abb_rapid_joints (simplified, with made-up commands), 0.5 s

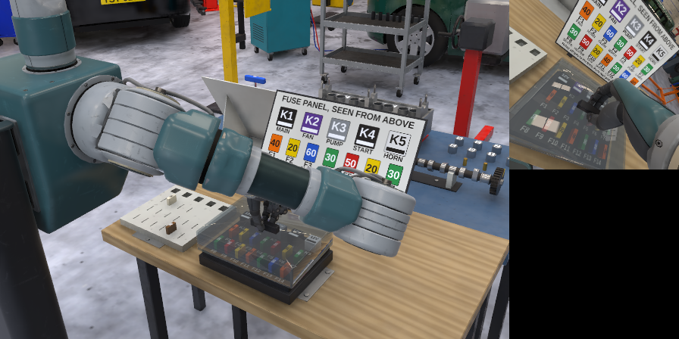R joints 51 53 -85 131 18 -78 84, 419 -100 962, 0 2 -100, 100 1 0, 11, tips 14 35 124, 23 60 125, 6 60 125, -10 43 55, -22 42 51. Torso joints 834. Base. Camera -364 -674 1610, 70 53 -47, 59 -81 -4
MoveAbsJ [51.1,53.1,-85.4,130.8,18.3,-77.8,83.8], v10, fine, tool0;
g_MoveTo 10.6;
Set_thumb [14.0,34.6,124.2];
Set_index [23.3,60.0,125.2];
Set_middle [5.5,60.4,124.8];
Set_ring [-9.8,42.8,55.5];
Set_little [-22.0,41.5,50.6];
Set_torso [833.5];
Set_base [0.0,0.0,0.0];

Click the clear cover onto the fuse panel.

MoveAbsJ [51.1,52.8,-87.0,129.9,17.1,-77.1,84.8], v20, fine, tool0;
g_MoveTo 0.0;
Set_thumb [15.6,55.7,116.2];
Set_index [21.7,49.4,121.5];
Set_middle [5.2,50.4,120.3];
Set_ring [-10.0,42.2,55.9];
Set_little [-21.6,41.5,50.9];
Set_base [0.0,-0.1,0.0];
